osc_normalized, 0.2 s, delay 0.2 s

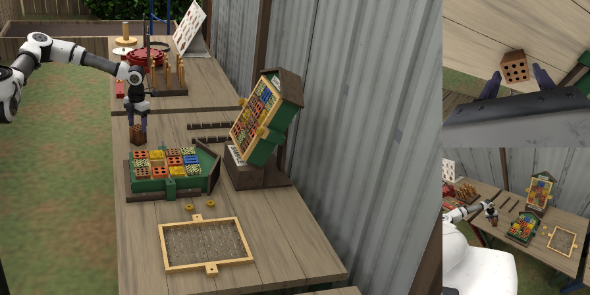R 766 111 838, 0 0 -100, 24 -97 0, 67. Base. Camera 37 -1408 1730, 53 68 -51, 81 -58 6

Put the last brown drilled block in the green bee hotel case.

[0.000, 0.000, 0.000, 0.000, 0.000, 0.000, 0.24, 0.000, 0.000, 0.000]
